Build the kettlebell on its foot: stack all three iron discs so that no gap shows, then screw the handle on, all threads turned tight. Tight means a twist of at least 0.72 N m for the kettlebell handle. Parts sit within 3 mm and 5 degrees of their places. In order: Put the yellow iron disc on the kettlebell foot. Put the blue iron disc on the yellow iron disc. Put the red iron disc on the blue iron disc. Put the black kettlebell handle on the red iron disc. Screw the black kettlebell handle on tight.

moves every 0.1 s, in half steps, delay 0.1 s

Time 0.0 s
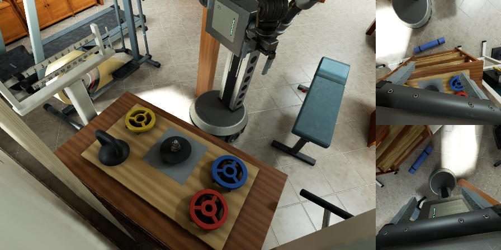C553 R525619536500600500446500584110e518555606 L573631427500600500554500416110e624566465

hold
B504500497
B513500490
B527500481
B540499472
R486504495 L486504495 B550498464
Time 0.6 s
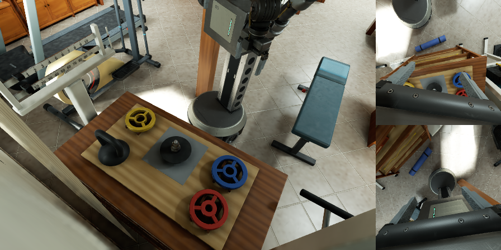C553 R519619535499600500449500586110e515555605 L563630425499600500551500414110e617566461

B558498458
L492500502 B562498457
B563497455
B561497455
B557498461
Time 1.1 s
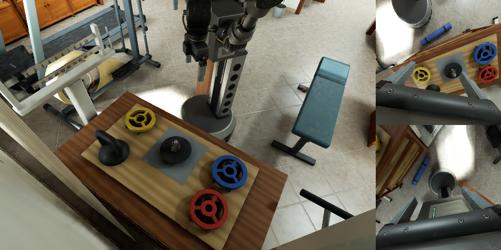C553 R479620532500600500465500594110e488555602 L502631415500600500534500406110e561566441

B550498467
L506498500 B540499472
B527499481
B514499490
L514496503
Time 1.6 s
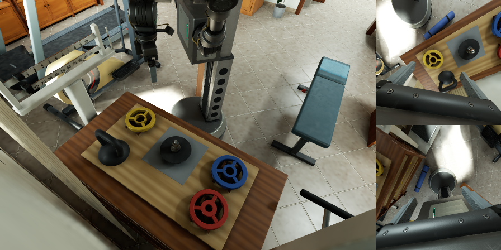C553 R458620533501600500474500597110e474555602 L471631415500600500526500403110e534566436

hold
L506498500
hold
hold
hold
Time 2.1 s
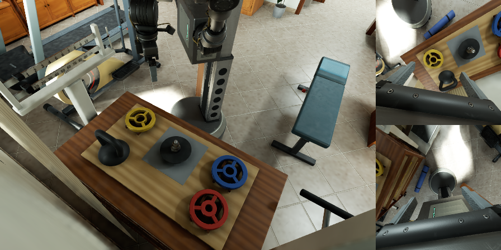C553 R459620533500600500474500597110e473555602 L472631415500600500526500403110e532566435

hold
hold
hold
hold
L498504500500502500496
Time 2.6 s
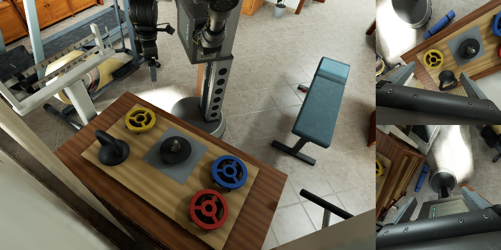C553 R459619533500600500474500597110e473555602 L472631415500600500526500403110e532566435

L492524500500516500500e498502498
L484550499500532500490e494508490
L476578499500548498500
L470596497500558500494
L466604497500562500500e474548443
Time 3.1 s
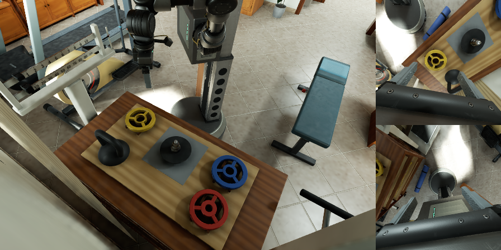C553 R459619534500600500474500597110e474555602 L468642415501600500501500400095e531568433

L466604497500564500494e468554441
L466606499500564500500
L466604499500564502494
L466604499502564502500
L466602499500564502494
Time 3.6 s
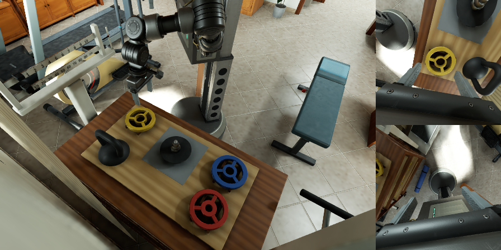C553 R459619533500600500474500597110e473555602 L460669414500600500448500414082e522580421

L468604497500564500500
L468598497500560500497
L474578497500548502500
L482554499500534502500
L492528500500518502500
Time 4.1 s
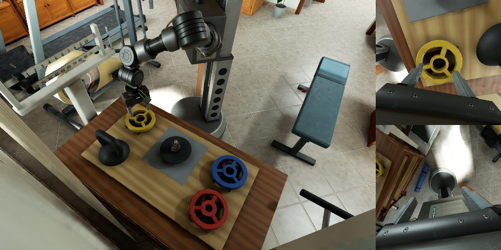C553 R459620533500600500474500597110e473555602 L452692413500600500414500449073e508590416

hold
hold
L500498502500500500500
hold
L500512500
